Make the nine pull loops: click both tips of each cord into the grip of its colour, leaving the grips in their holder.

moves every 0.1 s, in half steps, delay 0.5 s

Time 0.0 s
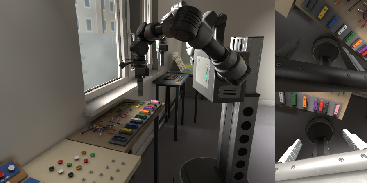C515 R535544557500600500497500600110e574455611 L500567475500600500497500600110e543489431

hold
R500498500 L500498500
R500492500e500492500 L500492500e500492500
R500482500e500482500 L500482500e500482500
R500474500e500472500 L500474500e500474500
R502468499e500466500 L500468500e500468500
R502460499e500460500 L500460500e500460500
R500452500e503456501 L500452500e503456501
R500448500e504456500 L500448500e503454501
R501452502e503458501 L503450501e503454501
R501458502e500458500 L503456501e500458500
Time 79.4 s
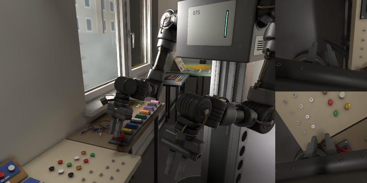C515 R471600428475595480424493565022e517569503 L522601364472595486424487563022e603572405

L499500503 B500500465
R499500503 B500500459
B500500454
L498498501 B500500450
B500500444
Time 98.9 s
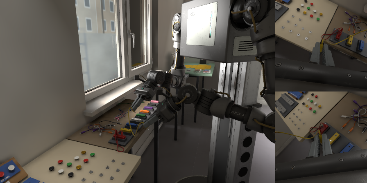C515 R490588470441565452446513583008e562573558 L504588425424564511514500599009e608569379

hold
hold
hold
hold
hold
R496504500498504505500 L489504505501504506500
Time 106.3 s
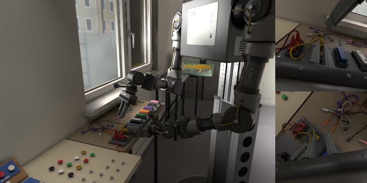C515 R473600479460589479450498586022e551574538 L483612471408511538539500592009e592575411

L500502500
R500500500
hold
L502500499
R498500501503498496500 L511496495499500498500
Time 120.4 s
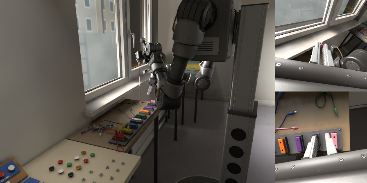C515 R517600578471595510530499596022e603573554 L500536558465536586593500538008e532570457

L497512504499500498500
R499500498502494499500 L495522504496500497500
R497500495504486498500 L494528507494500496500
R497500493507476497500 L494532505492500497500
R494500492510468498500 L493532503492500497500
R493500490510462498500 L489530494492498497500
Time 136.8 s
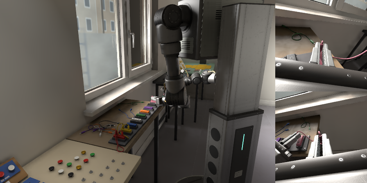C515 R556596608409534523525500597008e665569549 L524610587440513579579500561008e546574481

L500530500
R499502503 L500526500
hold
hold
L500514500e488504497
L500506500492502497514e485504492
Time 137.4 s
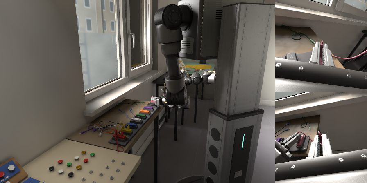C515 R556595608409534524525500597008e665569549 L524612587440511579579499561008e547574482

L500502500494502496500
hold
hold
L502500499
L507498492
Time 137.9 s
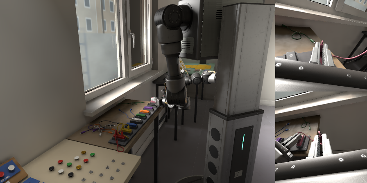C515 R556596608409534524525500597008e665570549 L524612587440512579579500561008e546574482

R497500499 L512490483497500499500
R489504485501500502500 L515468480490500493500
R475508470503500505500 L514446478483500488500
R458516447504500509500 L501440473480506485500
R444520431504500514500 L487444467478514486500
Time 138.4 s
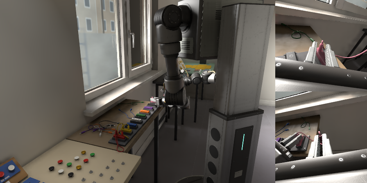C515 R556596608409534523525500597008e665569549 L524612587440514579580500560022e546574481

R434522425503502516500 L474460455481522487500
R430524427503500516500 L467474443484528490500
R434530438503500516500 L461480430487532491500e371480412
R439532454502500514500 L457478423489532490500e349462409
R458530471502500508500 L455478417488530488500
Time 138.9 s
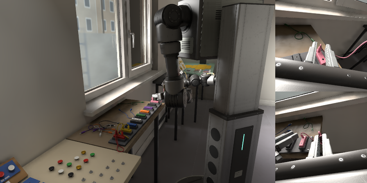C515 R550598600407529524525499597008e660572541 L526601580445530578582500558022e540575468

R479524488502500504500 L452478416488526488500
R495522498 L460480428491518491500
R500518500 L471484447494512492500
R501514502 L485492474
R501512502
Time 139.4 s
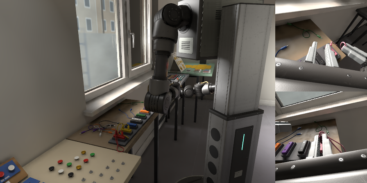C515 R532605584404515525525500597008e646574532 L517594563470546584594498534022e507567445

hold
hold
hold
L498500501500502500500
R500508500
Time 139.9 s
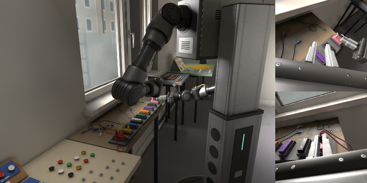C515 R531610583404513525525500597008e644573533 L509590549485553583597493522022e486554436

R500514500 L500500500500500500500
R500522500
R500526500
R500530500
R500530500
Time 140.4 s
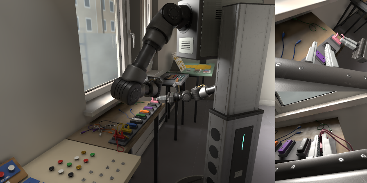C515 R531610583404513525525500597008e644573533 L509590549485553584597494522022e485553436

L497502504
hold
hold
R500512500
R500504500497500493514
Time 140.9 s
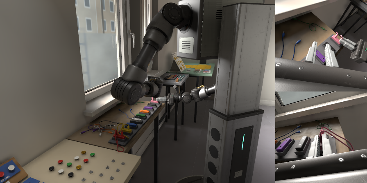C515 R531612583404511525525500597008e643573534 L509590548485553584597494522022e485553436

R500502500
hold
hold
R502498499 L501500502
R512496497 L506504513494500501500
R522490494499500498500 L513510527485500500500
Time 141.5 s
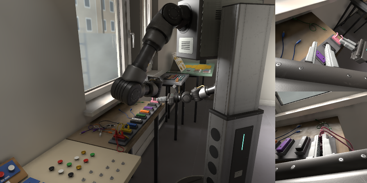C515 R531612583404513525525500597013e643573533 L509590549485553584597493522022e485554436

R526470494497500488500 L522514547474500501500
R525448497495500480500 L529518562468502502500
R523444502498504472500 L531518567463502502500e544554614
R520452510504508470500 L531518567461502503500e547546630
R525474519510512469500 L534518568461504501500e537530641
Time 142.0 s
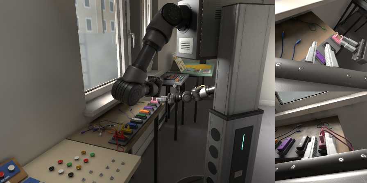C515 R533611582404515525525500597022e646574532 L510591551485557581597495522022e487556440

R530494526517514470500 L535518570461506501500e532516640
R532502527520514471500 L533518571461506503500e541508631
R532502527520514471500 L534516568463506502500e554502620
R534502526518512467500 L532512560467506500500e554496607
R534504526515510466500 L526510547471504500500e544490585
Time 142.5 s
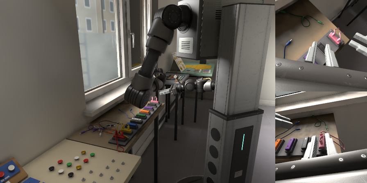C515 R539599584412537530530492595022e653575528 L518596569485579559598504520022e498568470

R535502528515508466500 L513506527
R536502525515508466500 L503502507496500500500
R536500525514506465500 L499500498
R536502525512502464500
R540502528508500461500
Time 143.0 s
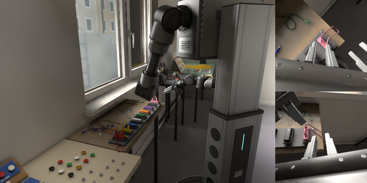C515 R549600592430553547534467588022e653575525 L527600586486594532599510513022e510568501

R542502529506498462500
R541502527503494463500
R541502527500492462500
R540500525496488464500
R541502527492482468500
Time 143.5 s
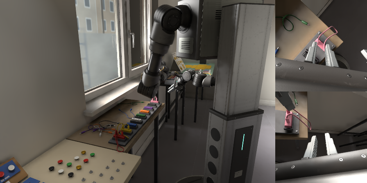C515 R558600598451567556522448582022e652574532 L527600587486595530599510512022e511568503

R540502525489478472500
R540500525487478473500
R540498525484476475500
R540500523481476478500
R536502521483478483500
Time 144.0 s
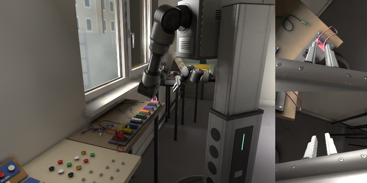C515 R569601606470581551496446584022e653571546 L527600587486595530599510513022e511568502

R533502518485480487500
R519500509
R506498504498496496500
hold
hold
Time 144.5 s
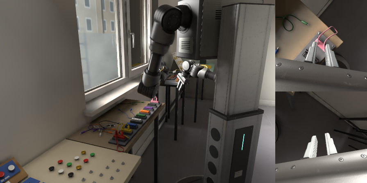C515 R580601612479592533467462586022e643572541 L527600587486595530599510513022e511568502

hold
B500500505
B500500515
B500500528
R497500499 L497500499 B500500538
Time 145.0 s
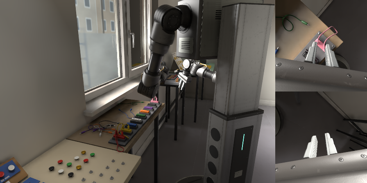C515 R582601613481594528461466586022e641571541 L527600587486594530599510513022e511568502

R496500497 L496500497 B500500547
R497500499 B500500555
B500500562
B500500569
R499500498 L499500498 B500500574
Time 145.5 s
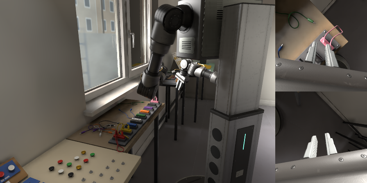C515 R573601612478594527455466582022e636571544 L519600581484595529597510520022e510568496

B500500576
R499500498 B500500577
L500498500 B500500577
R500498500 B500500575
B500500573
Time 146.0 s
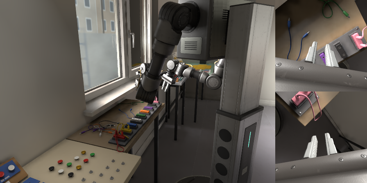C515 R541601601473594521436466569022e619571551 L497600558478595524590510543022e509568473

B500500567
B500500562
B500500554
L501500502 B500500545
R501500502 B500500535
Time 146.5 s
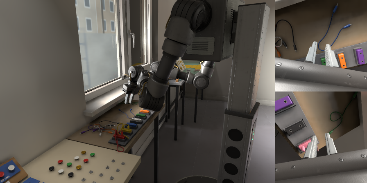C515 R508601578468594512419466548022e598571553 L478600525472595517574510567022e514568447

R502500504 L501500502 B500500525
L501500502 B500500514
R504500503 L502500504
R503500501
hold
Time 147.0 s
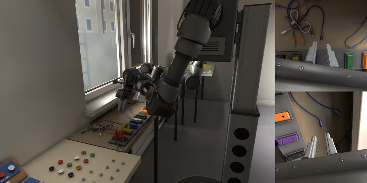C515 R491601559466594506411466531022e583571552 L471600500469595511559510580022e522568431

hold
hold
R496510502501498493500
R494524505502498486500
R486542509502496475500
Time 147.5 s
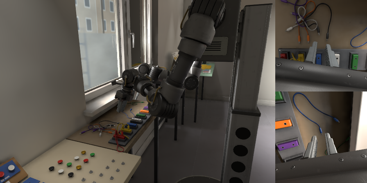C515 R489601556466594505410466529022e582571551 L471600498469594510557510581022e523568429

R483554510503496468500
R480558509504494465500
R483558510504494465500
R486550509505496473500
R494542505508498483500
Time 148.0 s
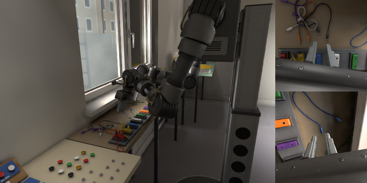C515 R488606558476597505407475527022e576569552 L471600498469594510557510581022e523568429

R499532503507500492500
R500524500508500498500
R500514500
R500506500503500501500
hold
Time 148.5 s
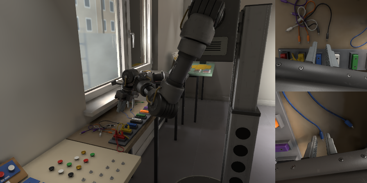C515 R484621560502600509403500523022e560561553 L471600498469595510557510581022e523568429

hold
R500502500500500500478
hold
hold
hold
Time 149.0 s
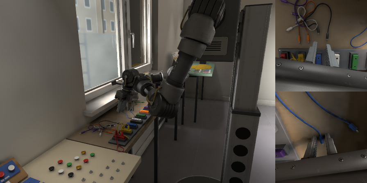C515 R483624560503599513403500523022e559561554 L471600498469594510557510581022e523568429

hold
hold
R500500500
R500488500496500502500
R500474500490502502500
R497458495489506510500
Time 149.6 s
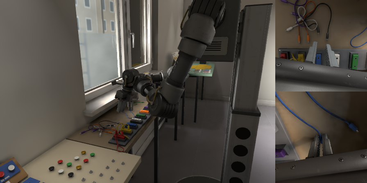C515 R484624560503599513403500523008e559561554 L471600498469594510557510581022e523568429

R497448488490514516500
R497446484494522520500
R496450482498526523500
R497454479498528525500
R495454480497528526500
R495454480494528525500
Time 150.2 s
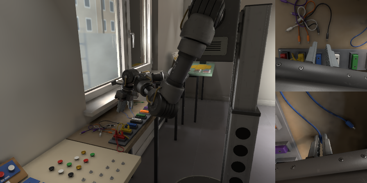C515 R483617559498600507404496526008e562563552 L471600498469595510557510581022e523568429

R494452478491528524500
R496452478489526525500
R496452478488526526500
R496452478485526525500
R494450478483526525500
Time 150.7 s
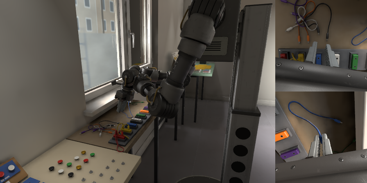C515 R482604554478597507416477549008e570567552 L471600498469595510557510581022e523568429

R494452478482524524500
R496452478481522525500
R496450478481522525500
R496450478480520523500
R495448476482518522500
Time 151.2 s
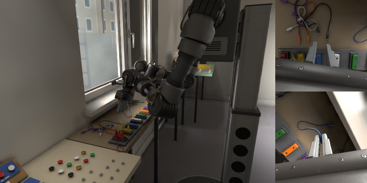C515 R481591548457590504438467571008e576569552 L471600498469595510557510581022e523568429

R496446473482516524500
R495446471486512522500
R495444469488508521500
R495444469490508520500
R496444467488508521500e468480559
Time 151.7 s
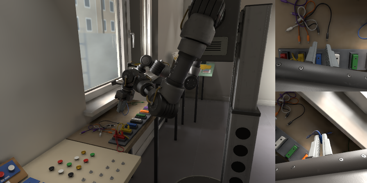C515 R480577542439579499461471587008e580571550 L471600498469595510557510581022e523568429

R496444467485506520500e466480545
R496442464484504518500
R497442466484502518500
R498442468482502519500e477490507
R499442465481500520500e492500482
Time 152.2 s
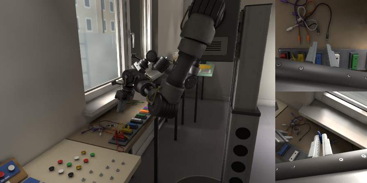C515 R478563534424565498476475594008e576568562 L471600498469594510557510581022e523568429

R497440466481500520500e504510467
R498448468482500517500e516516459
R498456472483498515500e518512467
R500470482489498510500
R500486491
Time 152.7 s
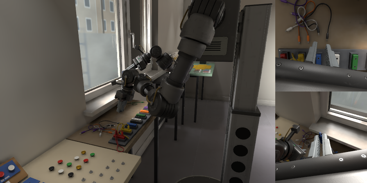C515 R477547525413549491483487598008e568564567 L471600498469595510557510581022e523568429

R500494496499500503500
hold
hold
hold
hold
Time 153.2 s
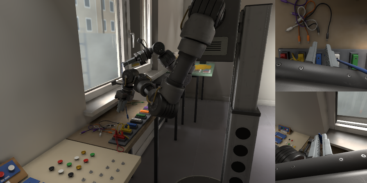C515 R477536519408537485483498598008e571566561 L471600498469595510557510581022e523568429

hold
hold
hold
hold
hold
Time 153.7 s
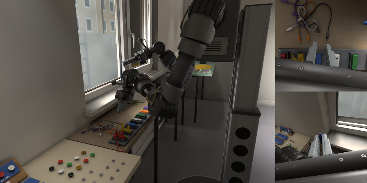C515 R477536518408536485483498599008e571566560 L471600498469594510557510581022e523568429

hold
hold
hold
hold
hold
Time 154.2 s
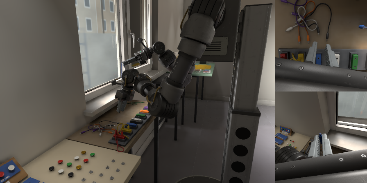C515 R477536518408536485483498599008e571566560 L471600498469594510557510581022e523568429

hold
hold
hold
hold
hold
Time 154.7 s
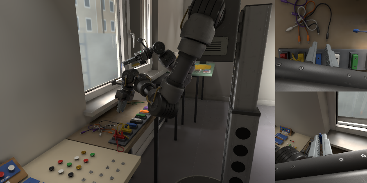C515 R477536518408536485483498599008e571566560 L471600498469595510557510581022e523568429

hold
hold
hold
hold
hold
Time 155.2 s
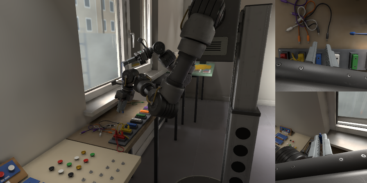C515 R477536518408536485483498599008e571566560 L471600498469595510557510581022e523568429

hold
hold
hold
hold
hold
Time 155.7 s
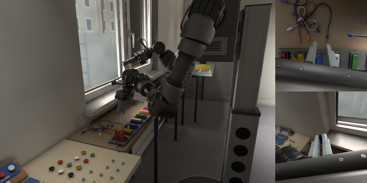C515 R477536518408536485483498599008e571566560 L471600498469595510557510581022e523568429

hold
hold
hold
hold
hold
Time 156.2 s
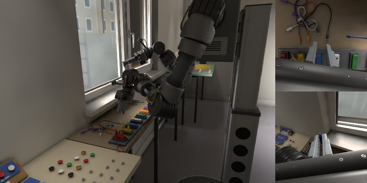C515 R477536518408536485483498599008e571566560 L471600498469595510557510581022e523568429

hold
hold
hold
hold
hold
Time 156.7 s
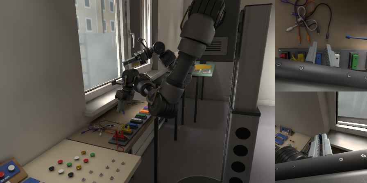C515 R477536518408536485483498599008e571566560 L471600498469595510557510581022e523568429

hold
hold
hold
hold
R500506500
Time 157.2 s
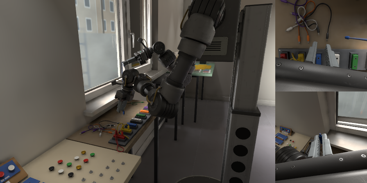C515 R477536518408536485483498599008e571566560 L471600498469595510557510581022e523568429

R501514502501502497500
R501522502502502495500
R499530498501500493500
R498534501500498491500e526508519
R500534504498496492500e533510518
R501532513500500491500
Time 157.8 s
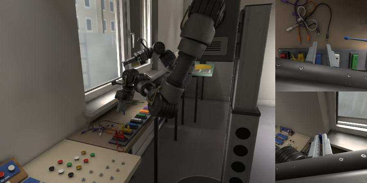C515 R477537519408536485483498599008e571567560 L471600498469595510557510581022e523568429

R502532519501504488500
R497528528503506488500e514506487 L500500500500506500500
R496530533502506486500e519510474 L500500500498516501500
R496534539501508484500e515508475 L502500504496526500500
R496536544501510484500e509506481 L501500506494534501500
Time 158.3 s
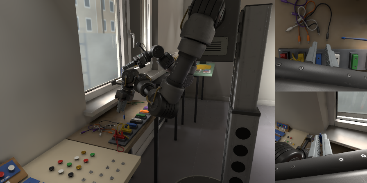C515 R476545520411543485483499598008e576568562 L471600498469595510557510581022e523568429

R496540544501510484500e508506474 L501500506494538501500
R497546541503510483500e506506480 L501500506495540503500
R498550538503510483500e499498521 L500500504495540503500
R497554541506512484500e492490559 L503500505495538503500
R500558547506512484500e499494531 L501500506496536502500
